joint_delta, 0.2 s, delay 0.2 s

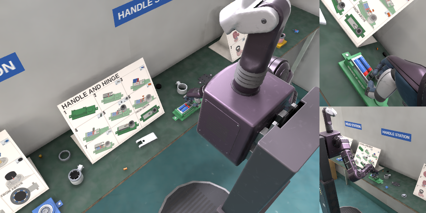R joints -14 40 -16 113 22 -47 15, 367 -215 40, 3 0 -100, 97 26 3, 7, tips 14 25 90, 15 52 87, 5 36 62, -8 34 56, -18 33 50. Torso joints 744. Base. Camera -137 437 1025, 47 -42 -78, -67 -75 0

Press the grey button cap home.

R501501497497502491499501t500500500i498504508m500500499r500500500l500500500 T499 B500500500
